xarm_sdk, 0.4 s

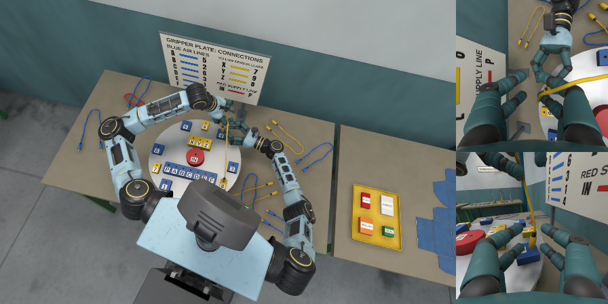R 539 130 935, 6 100 -3, 100 -6 -5, 26, tips 19 -21 131, 19 21 131, -19 21 131, -19 -21 131. L 540 143 1046, 42 -39 -82, -91 -13 -40, 16, tips 19 16 131, 19 -16 131, -19 -16 131, -19 17 131. Base. Camera -13 -27 1939, 41 11 -91, 39 -92 7
right.set_servo_cartesian([539.2, 129.7, 935.0, -119.0, -86.7, 25.4])
right.set_gripper_position(200)
right.move_thumb(18.6, -21.1, 130.9)
right.move_index(18.6, 21.3, 131.2)
right.move_middle(-18.6, 21.4, 130.9)
right.move_ring(-18.6, -21.0, 131.1)
left.set_servo_cartesian([540.4, 143.2, 1046.3, -153.9, -24.1, -93.1])
left.set_gripper_position(123)
left.move_thumb(18.8, 16.1, 130.7)
left.move_index(18.6, -16.3, 131.0)
left.move_middle(-18.6, -16.4, 131.2)
left.move_ring(-18.6, 17.0, 130.8)
base.move(0.0, 0.0, 0.0)

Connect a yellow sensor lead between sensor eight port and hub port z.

right.set_servo_cartesian([544.2, 156.5, 933.7, -120.7, -84.3, 26.6])
right.move_ring(-18.6, -21.0, 131.0)
left.set_servo_cartesian([540.6, 143.2, 1046.5, -154.1, -24.2, -93.1])
left.set_gripper_position(125)
left.move_thumb(17.8, 16.1, 130.7)
left.move_index(18.6, -16.6, 131.1)
left.move_middle(-18.6, -17.3, 131.4)
left.move_ring(-18.6, 16.8, 130.7)
base.move(0.2, -0.1, 0.0)
